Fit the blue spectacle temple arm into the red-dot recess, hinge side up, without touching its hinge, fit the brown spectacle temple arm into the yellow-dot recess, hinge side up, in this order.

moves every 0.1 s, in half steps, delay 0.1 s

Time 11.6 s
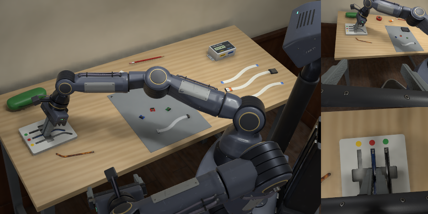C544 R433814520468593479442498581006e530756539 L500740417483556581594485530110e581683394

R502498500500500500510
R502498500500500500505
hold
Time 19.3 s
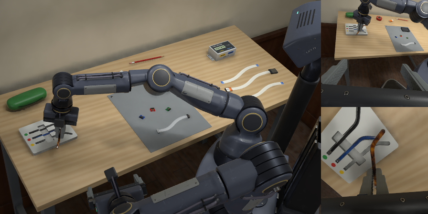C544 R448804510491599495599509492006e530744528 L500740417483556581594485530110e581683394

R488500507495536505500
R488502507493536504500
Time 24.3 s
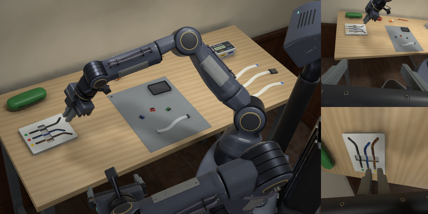C544 R454787516458591500555526421011e548716546 L500740417483556581594485530110e581683394

hold
hold
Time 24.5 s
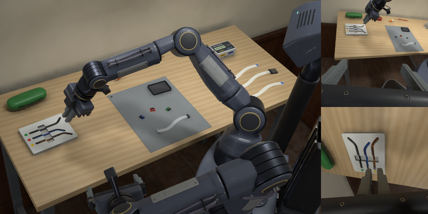C544 R454787515458591500555526421011e548716546 L500740417483556581594485530110e581683394

hold
hold
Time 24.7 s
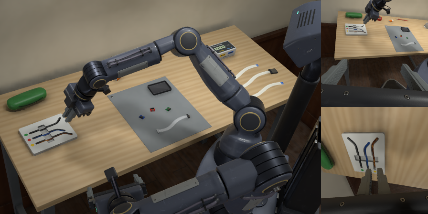C544 R454787515458591500555526421011e548716546 L500740417483556581594485530110e581683394

hold
hold
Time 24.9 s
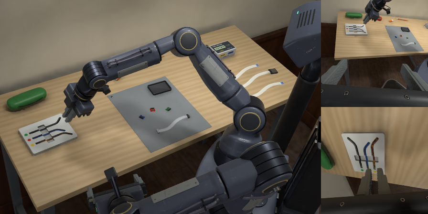C544 R454787515458591500555526421011e548716546 L500740417483556581594485530110e581683394

hold
hold
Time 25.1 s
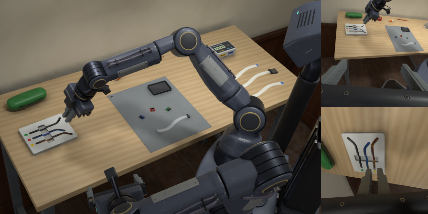C544 R454787515458591500555526421011e548716546 L500740417483556581594485530110e581683394

done
